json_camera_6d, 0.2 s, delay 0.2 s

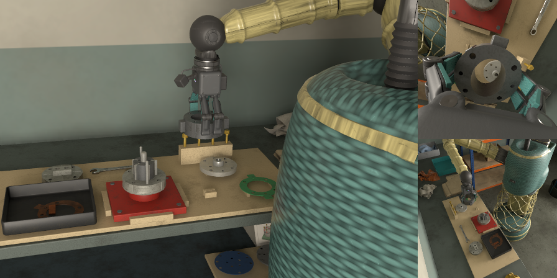R -10 -37 1291, -3 92 39, -28 -38 88, 102. Base. Camera 642, 3 -92 -38
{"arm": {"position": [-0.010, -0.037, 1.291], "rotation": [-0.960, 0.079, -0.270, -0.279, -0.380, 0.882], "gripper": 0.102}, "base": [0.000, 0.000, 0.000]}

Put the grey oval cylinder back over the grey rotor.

{"arm": {"position": [-0.081, -0.011, 1.221], "rotation": [-0.959, 0.073, -0.274, -0.281, -0.377, 0.883], "gripper": 0.093}, "base": [0.000, 0.000, 0.000]}
